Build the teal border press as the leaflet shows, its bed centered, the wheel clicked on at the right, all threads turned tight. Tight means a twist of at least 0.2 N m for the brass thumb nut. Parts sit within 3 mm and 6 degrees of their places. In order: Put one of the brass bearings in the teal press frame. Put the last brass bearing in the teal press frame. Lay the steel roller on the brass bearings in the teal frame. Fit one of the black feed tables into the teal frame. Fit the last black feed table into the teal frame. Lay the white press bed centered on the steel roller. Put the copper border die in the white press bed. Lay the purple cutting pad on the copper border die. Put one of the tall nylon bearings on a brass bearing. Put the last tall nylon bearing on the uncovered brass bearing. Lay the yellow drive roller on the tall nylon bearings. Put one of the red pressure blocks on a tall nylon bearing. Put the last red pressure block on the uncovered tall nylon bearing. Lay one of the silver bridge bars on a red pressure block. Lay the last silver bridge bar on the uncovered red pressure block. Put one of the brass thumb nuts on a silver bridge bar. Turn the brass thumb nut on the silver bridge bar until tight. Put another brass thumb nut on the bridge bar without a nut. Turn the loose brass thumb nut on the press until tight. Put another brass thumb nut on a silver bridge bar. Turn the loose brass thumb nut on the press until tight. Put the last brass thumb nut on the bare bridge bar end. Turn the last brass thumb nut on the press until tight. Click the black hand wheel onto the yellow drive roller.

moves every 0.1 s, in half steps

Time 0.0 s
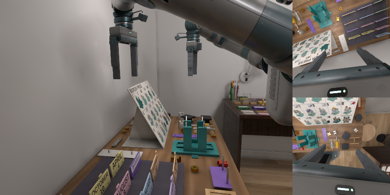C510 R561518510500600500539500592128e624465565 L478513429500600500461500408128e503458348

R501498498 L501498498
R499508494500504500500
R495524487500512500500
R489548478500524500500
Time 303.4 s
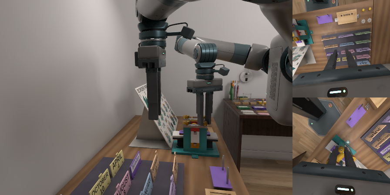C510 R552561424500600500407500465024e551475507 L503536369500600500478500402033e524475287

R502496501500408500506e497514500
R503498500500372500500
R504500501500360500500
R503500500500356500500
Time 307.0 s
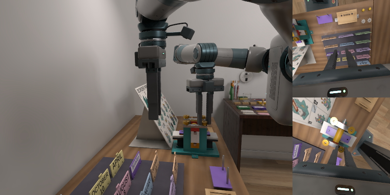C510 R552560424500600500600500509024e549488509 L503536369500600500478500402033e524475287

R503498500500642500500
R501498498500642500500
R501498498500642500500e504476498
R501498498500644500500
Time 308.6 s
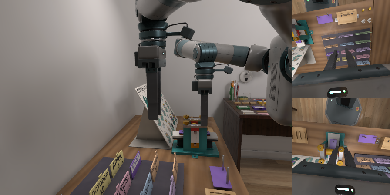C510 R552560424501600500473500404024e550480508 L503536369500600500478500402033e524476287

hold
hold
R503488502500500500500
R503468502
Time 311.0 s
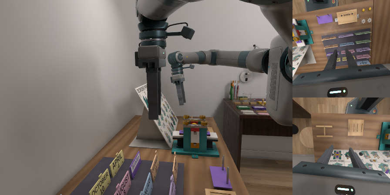C510 R549561522515599493466499406065e613493569 L503536369500600500478500402033e524476287

R496518646499506492500
R491522642496514485500
R483528629492526477500
R471534611487540469500
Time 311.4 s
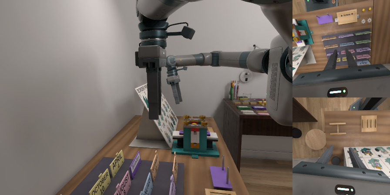C510 R548564543520597490461499408065e616496570 L503536369500600500478500402033e524476287

R459538583483556469500
R444540549482576473500
R434540517484590481500
R429538497488596486500
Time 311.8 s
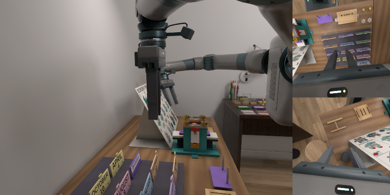C510 R540571557529590468428499430065e605501566 L502536369500600500478500402033e524476287

R432534489490590490500
R444526490492574494500
R460518491494554498500
R477508494
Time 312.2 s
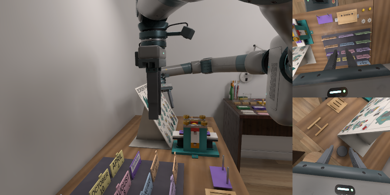C510 R530576555516587453405500468065e601506565 L503536369500600500478500402033e524476287

R491502496497514500500
hold
hold
hold
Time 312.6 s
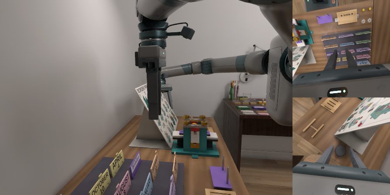C510 R528576555513586451403500474065e602507565 L503536369500600500478500402033e524476287

hold
R503498500
hold
R504498498
hold
R502498497
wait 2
R502514497
R502530497502502501500
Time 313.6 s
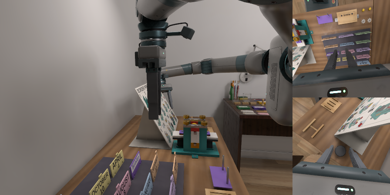C510 R529576555513586451403500474065e602507565 L503536369500600500478500402033e524476287

R504544498
R503550500500504500500
R503548500500502500500
R501540498
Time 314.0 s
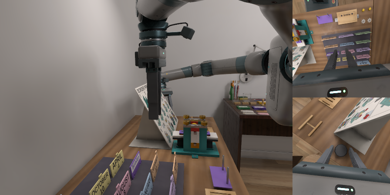C510 R529584555512587451403500476065e602511565 L503536369500600500478500402033e524476287

R501526498
hold
hold
R503500500
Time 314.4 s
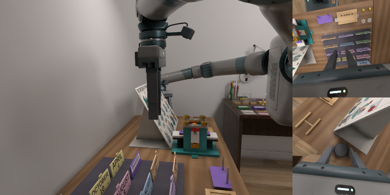C510 R529588554512587451403500476065e601513564 L503536369500600500478500402033e524476287

R503498500500500500460e491494496
R503498500500500500460
R503498500500500500460
R501498498500500500490
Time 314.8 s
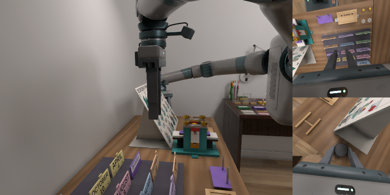C510 R529588554512587451403500476054e601512564 L503536369500600500478500402033e524475287

R501498498500500500490
R501498498500500500490
R503498500
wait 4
R504478498502498501500
R508460499504494501500
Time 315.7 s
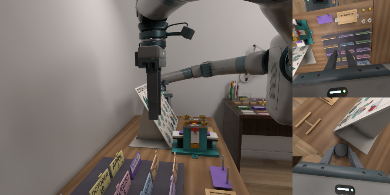C510 R529588554512587451403500475054e601512564 L503536369500600500478500402033e524475287

R519448501509482504500
R535450502515466506500
R549456503525448510500
R561464504530436513500
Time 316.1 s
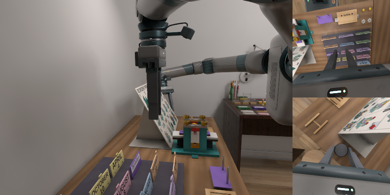C510 R533580555516591461408499461054e606506567 L503536369500600500478500402033e524475287

R565468501531428519500
R563470500530424523500
R557474491528422527500
R550476481525422530500
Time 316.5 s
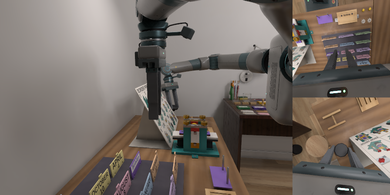C510 R543575555516598485432500426054e617500571 L503536369500600500478500402033e524475287

R540480464522422535500
R528484449518424537500
R518488432514424539500e570498512
R510490419509426540500e562504509
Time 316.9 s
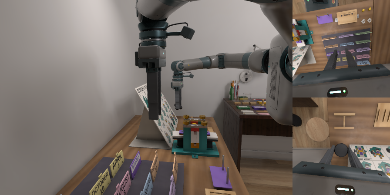C510 R548573548498600501470500405054e630499574 L503536369500600500478500402033e524475287

R502494406505426542500e554508506
R496496394500426542500e551514507
R494498386496426541500e541516504
R495500382490426542500e542522503
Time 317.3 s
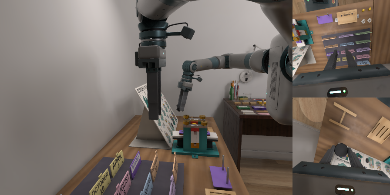C510 R548572535478598499507500400054e639500575 L503536369500600500478500402033e524475287

R494498379486426541500e540522501
R498496377481426541500e534524500
R500494375478428538500e530526502
R503494373474428538500e522528500
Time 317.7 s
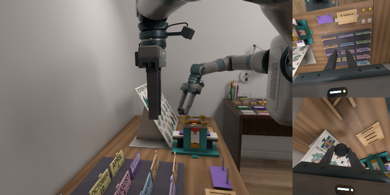C510 R547572512460588476552500414054e645504575 L503536369500600500478500402033e524476287

R507494371470430535500e506524499
R509494372467432533500
R513494373462434530500
R516494372459436527500
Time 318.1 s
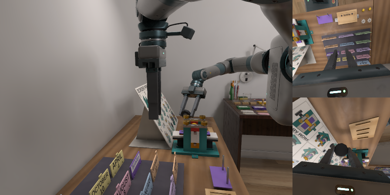C510 R548572494460576449578500438054e645508575 L503536369500600500478500402033e524476287

R518492376458438522500
R519492382459442517500
R514490393466454513500
R508492405474468509500
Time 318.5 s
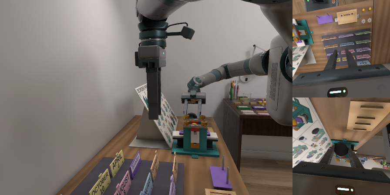C510 R551571474475557422595499468054e636518573 L503536369500600500478500402033e524476287

R502494423485482507500
R500496441
R498498464
hold
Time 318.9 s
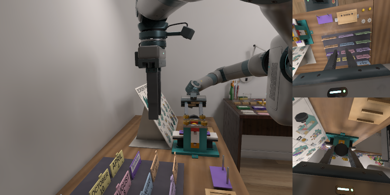C510 R551570461481549415598500479054e629523572 L503536369500600500478500402033e524476287

hold
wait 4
R500498500
hold
hold
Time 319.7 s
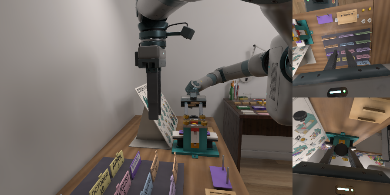C510 R551570460481549415598500479054e628523571 L503536369500600500478500402033e524476287

hold
R500500493501500498500
R499498487
R500498483
R500498483
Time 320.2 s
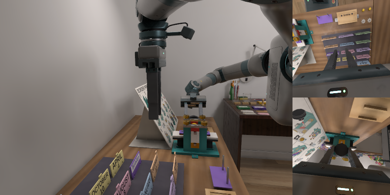C510 R551570459482550415598500479054e626523571 L503536369500600500478500402033e524476287

R499498487e482492497
Re487492498
hold
hold
